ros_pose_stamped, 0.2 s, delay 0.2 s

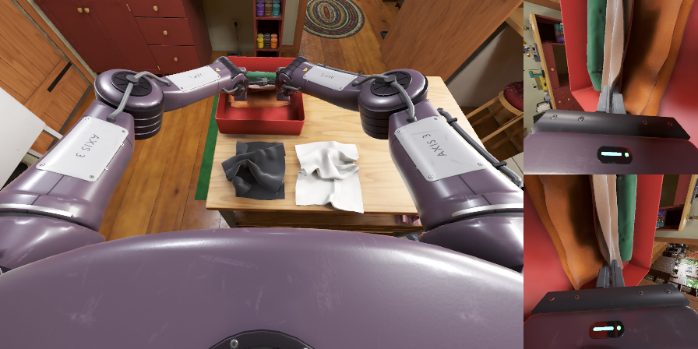R 803 -74 66, 76 0 -65, 65 1 76, 4. L 802 87 66, 77 0 -64, -64 0 -77, 4. Base. Head 0 63. Camera 111 11 601, 46 -1 -89, 0 -100 1
right_pose: {position: {x: 0.8025, y: -0.0743, z: 0.0662}, orientation: {x: 0.640, y: 0.644, z: 0.295, w: 0.297}}
right_gripper: {position: 0.0037}
left_pose: {position: {x: 0.8023, y: 0.0872, z: 0.0664}, orientation: {x: -0.641, y: 0.641, z: -0.300, w: 0.298}}
left_gripper: {position: 0.0037}
base: {forward: 0.0000, left: 0.0000, turn_left: 0.000}
head: {pan: -0.001, tilt: 1.100}

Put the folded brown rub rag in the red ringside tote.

right_pose: {position: {x: 0.7898, y: -0.0742, z: 0.0555}, orientation: {x: 0.655, y: 0.653, z: 0.270, w: 0.269}}
right_gripper: {position: 0.0038}
left_pose: {position: {x: 0.7889, y: 0.0872, z: 0.0559}, orientation: {x: -0.652, y: 0.654, z: -0.271, w: 0.273}}
left_gripper: {position: 0.0038}
base: {forward: 0.0001, left: -0.0001, turn_left: 0.000}
